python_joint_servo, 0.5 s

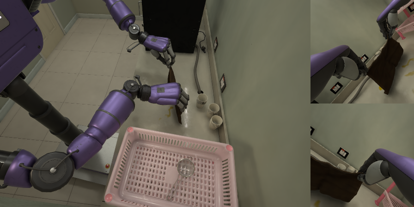R joints 62 0 -92 77 -9 -63 91, 865 229 241, 51 17 -84, 82 18 54, 0, tips 25 69 218, 36 91 221, 7 89 218, -22 88 213, -48 91 191. L joints 39 81 -73 113 -36 -22 107, 737 550 240, 53 -6 -84, -80 28 -53, 0, tips 24 -74 217, 41 -84 219, 10 -91 219, -18 -75 98, -39 -73 89. Torso joints 748. Camera 837 -336 1031, -13 54 -83, 98 21 -1
right.servo_j([1.090, 0.000, -1.602, 1.352, -0.152, -1.107, 1.593])
right.gripper.move(0.000)
right.move_thumb(0.025, 0.069, 0.218)
right.move_index(0.036, 0.091, 0.221)
right.move_middle(0.007, 0.089, 0.218)
right.move_ring(-0.022, 0.088, 0.213)
right.move_little(-0.048, 0.091, 0.191)
left.servo_j([0.684, 1.418, -1.276, 1.972, -0.620, -0.387, 1.869])
left.gripper.move(0.000)
left.move_thumb(0.024, -0.074, 0.217)
left.move_index(0.041, -0.084, 0.219)
left.move_middle(0.010, -0.091, 0.219)
left.move_ring(-0.018, -0.075, 0.098)
left.move_little(-0.039, -0.073, 0.089)
torso.move(0.748)

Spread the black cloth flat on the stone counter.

right.servo_j([0.977, 0.014, -1.661, 1.415, -0.271, -1.217, 1.665])
right.move_thumb(0.030, 0.104, 0.204)
right.move_index(0.034, 0.069, 0.212)
right.move_middle(0.007, 0.083, 0.215)
left.servo_j([0.560, 1.409, -1.332, 2.008, -0.816, -0.525, 2.014])
left.move_thumb(0.030, -0.108, 0.204)
left.move_index(0.037, -0.071, 0.213)
left.move_middle(0.009, -0.075, 0.211)
left.move_little(-0.038, -0.073, 0.089)
